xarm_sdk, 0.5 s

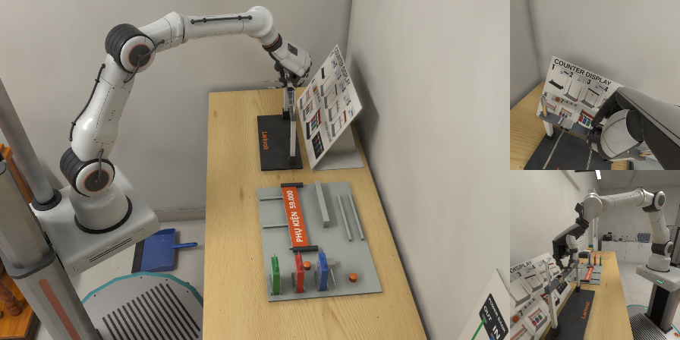R 797 18 260, 4 25 -97, 77 -62 -13, 5, tips 19 50 176, 23 90 177, 9 64 89, -14 61 79, -31 59 72. Base. Camera -112 -1056 1168, 42 60 -68, 80 -60 -3
arm.set_servo_cartesian([796.9, 17.7, 259.5, -172.5, -12.6, 49.7])
arm.set_gripper_position(34)
arm.move_thumb(19.0, 50.2, 175.9)
arm.move_index(22.9, 90.1, 177.3)
arm.move_middle(9.4, 63.7, 89.0)
arm.move_ring(-14.3, 61.0, 79.5)
arm.move_little(-31.3, 59.4, 72.1)
base.move(0.0, 0.0, 0.0)

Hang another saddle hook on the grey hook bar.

arm.set_servo_cartesian([796.0, 18.3, 255.1, -176.8, -13.3, 50.7])
arm.set_gripper_position(0)
arm.move_thumb(22.3, 66.3, 170.8)
arm.move_index(24.8, 74.3, 172.3)
arm.move_middle(9.4, 63.3, 89.1)
arm.move_ring(-14.6, 61.1, 79.4)
arm.move_little(-30.6, 59.0, 72.6)
base.move(-0.2, 0.2, 0.0)
